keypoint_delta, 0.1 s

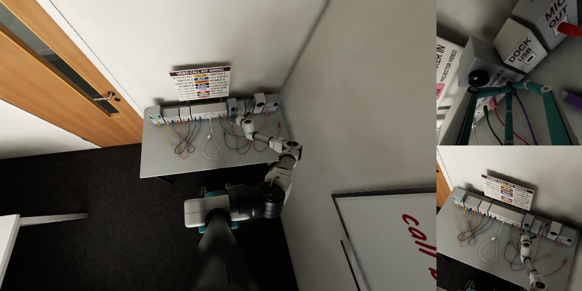R 124 1154 736, -32 63 71, 23 78 -58, 6, tips 0 -1 196, 13 6 199, -12 6 199. Base. Camera 1202, 0 93 36, 100 1 0

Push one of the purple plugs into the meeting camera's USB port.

R497500507502504496499494504t500503499i481490493m518491493 B500500500
